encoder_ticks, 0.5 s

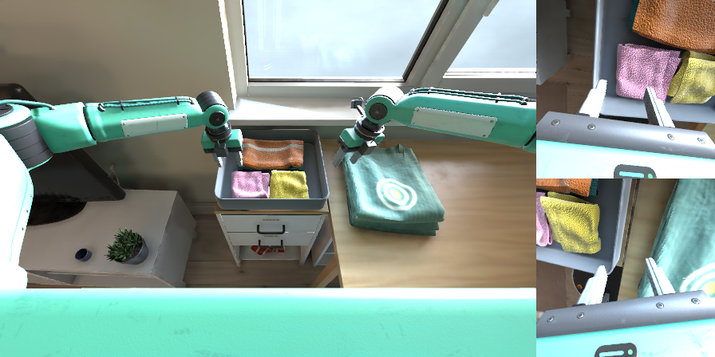R joints 88 50 -104 101 92 -67 30, 581 -239 919, -1 17 -98, 34 -93 -17, 57. L joints 81 33 -98 94 83 -73 62, 599 123 890, 1 -8 -100, 0 -100 8, 55. Torso joints 680. Base. Head 0 54. Camera 129 -1 1461, 58 0 -81, 0 -100 0
3045,2616,867,3199,3096,1282,2391,57,2965,2426,936,3122,2988,1213,2754,55,680,0,0,2048,2048,2666

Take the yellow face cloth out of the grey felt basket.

3028,2542,878,3163,3083,1289,2526,47,2965,2426,936,3122,2988,1213,2754,55,680,0,0,2048,2047,2666
